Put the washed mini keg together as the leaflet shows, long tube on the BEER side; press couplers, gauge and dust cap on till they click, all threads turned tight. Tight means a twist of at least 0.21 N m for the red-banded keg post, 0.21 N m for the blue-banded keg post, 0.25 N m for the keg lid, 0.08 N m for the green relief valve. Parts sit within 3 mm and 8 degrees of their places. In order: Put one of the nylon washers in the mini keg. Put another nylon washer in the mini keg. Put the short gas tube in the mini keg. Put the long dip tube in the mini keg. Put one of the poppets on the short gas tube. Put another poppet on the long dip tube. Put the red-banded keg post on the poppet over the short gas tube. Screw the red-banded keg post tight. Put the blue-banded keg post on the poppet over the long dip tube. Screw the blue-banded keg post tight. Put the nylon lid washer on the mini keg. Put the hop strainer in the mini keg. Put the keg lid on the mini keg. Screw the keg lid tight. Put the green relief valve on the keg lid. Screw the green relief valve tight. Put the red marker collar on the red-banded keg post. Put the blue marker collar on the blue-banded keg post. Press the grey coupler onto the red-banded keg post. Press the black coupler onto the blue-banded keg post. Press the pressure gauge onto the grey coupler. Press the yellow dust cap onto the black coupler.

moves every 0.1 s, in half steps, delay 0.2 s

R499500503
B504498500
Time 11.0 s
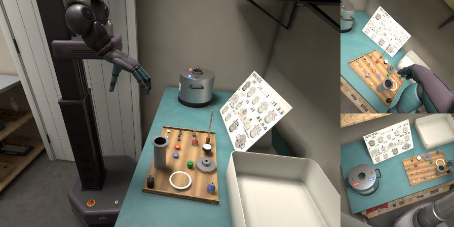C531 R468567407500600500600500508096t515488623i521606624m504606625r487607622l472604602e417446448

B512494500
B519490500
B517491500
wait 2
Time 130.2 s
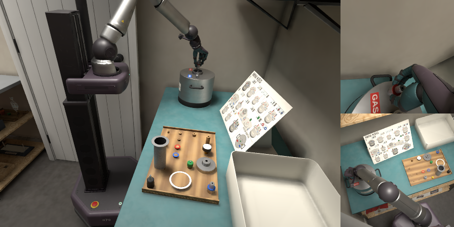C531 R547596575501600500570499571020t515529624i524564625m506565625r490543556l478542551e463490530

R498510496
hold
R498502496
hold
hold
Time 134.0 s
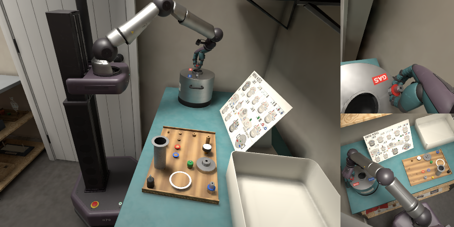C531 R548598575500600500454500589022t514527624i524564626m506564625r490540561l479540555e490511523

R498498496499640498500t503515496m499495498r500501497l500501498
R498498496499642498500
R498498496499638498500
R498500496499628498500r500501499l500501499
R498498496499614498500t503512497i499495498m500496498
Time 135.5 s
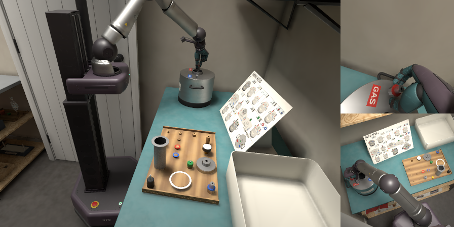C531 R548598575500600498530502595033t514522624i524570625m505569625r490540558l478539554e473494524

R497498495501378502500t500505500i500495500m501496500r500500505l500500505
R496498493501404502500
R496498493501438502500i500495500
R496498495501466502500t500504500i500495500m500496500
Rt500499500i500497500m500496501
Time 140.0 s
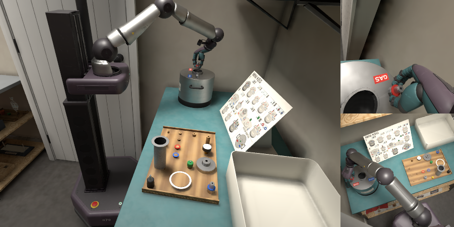C531 R547598575500600500445500584021t515527624i524563626m507563625r490540562l479540556e491512523

R498498496500626500500
R498500496500638500500t503513497r500501497l500501498e415416504
R498500496499642498500
R497500495499640498500
R496500495499632498500i499492497m499495498r499501498l500501499
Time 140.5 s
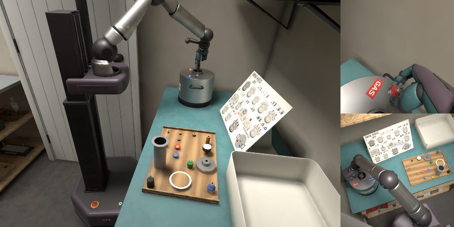C531 R547598576500600500513500599021t514526624i524562626m507563625r490541558l479540553e480499522

R496500495500622500500
R496500495499598498500t502507499i499495499m500497499r500500499
R496498497499556498500t501500500i499499500m501499500r501499501l500499501
R496500497499506498500t500497500i499501500m501501500e496498502
R496500497500454500500t500495500i499503500m500503500r500500501
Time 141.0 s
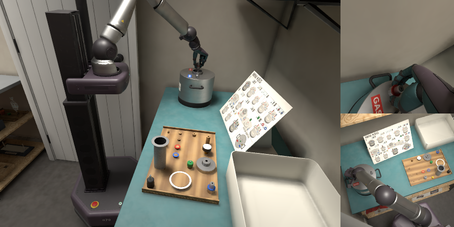C531 R548598575499600500582501557022t514527624i524563626m506564625r490542556l478541552e462492535

R496500497500416500500t500494500i500509499m500506499r500500502l501500501
R497496499502388499500t501497500i500508499m500506499r500499504l500500503
R498494501502374499500t501500500
R498494501504366500500i500501500m500501500r500498503
R497496499503362501500i500498500r499500502l500500502
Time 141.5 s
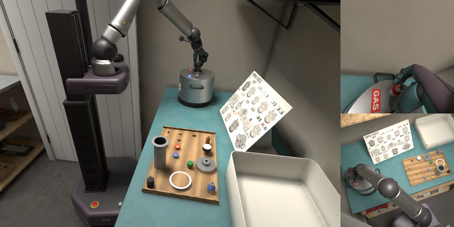C531 R547599575499600498555502584035t514521624i524572625m507571625r491540560l478540554e468492527

R498496496503360501500r499501504l501499504e594584483
R498498496503366501500t500504500i500495500m500496500
R499498494503390501500i500495500r500500503
R499498494501420502500i500495500m500496500r500500501
R497498495501452502500t500498500i500495500m500496500
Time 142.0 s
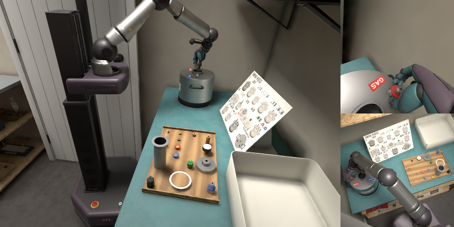C531 R547598576501600499467501594030t515524624i524569625m507569625r490540565l479539559e485504521

Ri500495500m500496500
Ri500495500m500496500
R498498496t500503500i499498500m499500500
Rt501509499i499497499m499498499r500500498l500500499
Rt501514497i499494498m500495498r500500497l500500497
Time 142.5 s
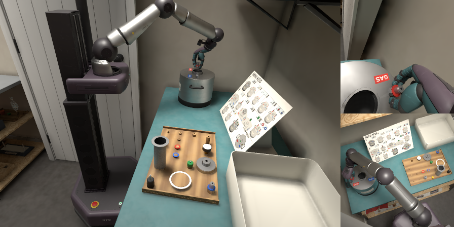C531 R547598575500600500442500582026t515523624i524563626m507565625r490540566l479539559e491512523

Rt501513497l501500497
R499498498500512500500t501513497i499491497m500492497r500500497
R497498499500526500500t501512497r500500497l501501498
R497498499500560500500t501510498i499492498m499494498l500500498
R497498499499594498500i498493498r500500497l500500498e449428483
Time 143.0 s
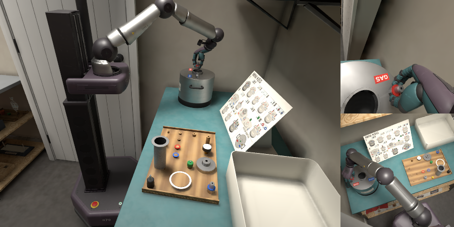C531 R547598575500600500444500583021t515528624i524563625m506564625r490540562l479539556e491512523

R497498499499622498500l500500498
R498498496499636498500r500501497l500501498
R498498496502640499500t501512497l500501498
R498498496502640499500t502514496i499493498l500501498
R497500495499634498500r500501499
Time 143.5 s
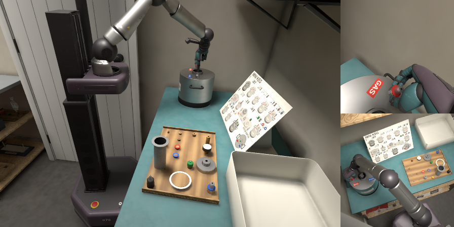C531 R547598576500600499510501599021t515527624i524562625m506563625r490540558l479540553e481499521

R497500495499624498500l500501499
R498498496499604498500t501508499i499495499m500496499
R498498496501564497500t500501500i500498500m500498500
R498498496499516498500t500498500i500501500m500501500r500499500l500499501e486502516
R498500496499464498500t500496500i500503500m500503500
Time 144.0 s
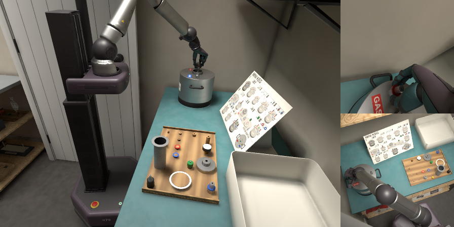C531 R547598575499600500581501558022t514528624i524564626m505565625r490541557l478542551e462492534

R498500496500426500500t501495500i499504499m500504499
R499498498500396500500t500497500
R498494501502378499500
R498494501502368499500
R497494499504364498500i500503500r500500501e595562458
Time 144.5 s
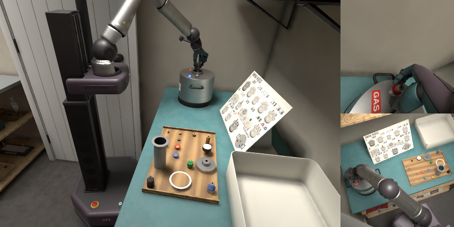C531 R547599575499600499559502581031t514523624i523568625m506569625r490540557l478541552e467492528

R499496498503362501500m500501500r500499503l500500503
R500498496503362501500t501502501i500499501m501499501r500500509l501498508
R499498494501380502500t501504501i500496501m501497501
R497498495501410502500t501505500i500495500
R497498495501444502500t500506500i500493500m500495500
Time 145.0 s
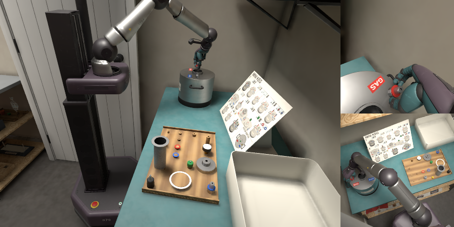C531 R547598576501600499472501596031t514523624i523570626m506569625r491540563l478539557e485503520

Rt500501500i500493500m500495500
Ri500499500m500495500
R498498496500496500500t500506498i500497498m500498499
Rt501512497i499495498m500497498r500500498l500501498
Rt501515496i499493498m500496497r500500497l501500497
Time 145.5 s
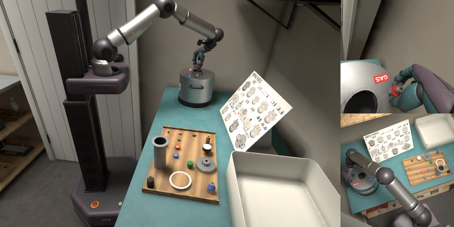C531 R547598575500600500443500582024t515525625i524564626m506564626r490540566l479539560e491512522

R496498497500504500500t500511497l501500497
R497498499500516500500r500500497l501500497
R497498499500538500500r500500497
R497498499500574500500t501511498l500500498
R497498499500606500500r500500497l500500498
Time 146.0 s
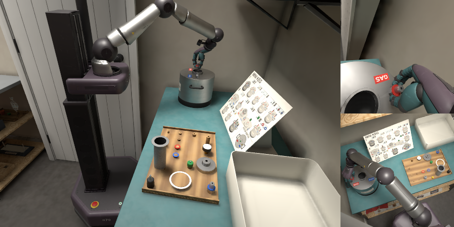C531 R547598575500600500446500584022t515528624i524564626m507565625r491540562l479539556e491512522

R497498499500628500500
R499498498500638500500t502513497r499500497l500501498
R498498496499640498500t503514496m499495499r499501498l500501498
R498498496499638498500t503516496i499494498e406446544
R497500495499630498500i499493498m500494498r500501499l500501499
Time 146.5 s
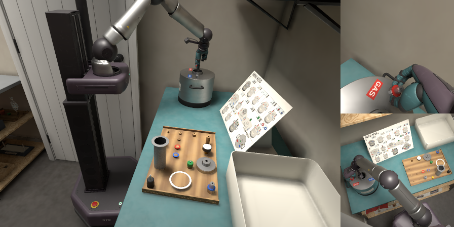C531 R547598575499600499518501598022t514527625i524563625m507564625r490540558l479540553e480498522

R498500496499620498500t503515496m500494498r500501499
R498498496501588497500t501507498i499496499m500497499
R497496499500548496500t500499500i499500500m499500500r500500501l500499500
R496498497499494498500t500497500i500502500m500502500r500499501
R498500496499448498500t500495500i500504500m500504500
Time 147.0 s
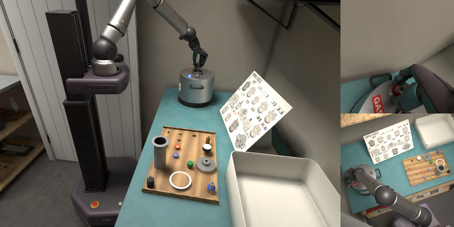C531 R547598575499600500583501556022t514528624i524564626m506565625r490541557l478541552e461492535

R498498496500412500500t501494500i500507500m500505500r500500502l501500502
R499496498502388499500t501497500i500507500m500505500r500500504l501500503e593514408
R498494501502374499500i500503500m500502500r500499504
R498494501502366499500r500498503l500499505
R499496498503362501500t500501500r500499503e595570467
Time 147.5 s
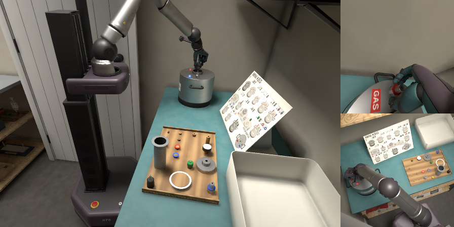C531 R547599575499600499553501585035t515522624i524572626m506571625r490540561l479540554e468492527

R498498496503362501500l500500504
R499498494503368501500t500505500i500493500m500495500r500501503
R499498494501394502500
R497498495501424502500t500505500i500493500m500495500
R497500495499456503500t500499500i500493500m500495500
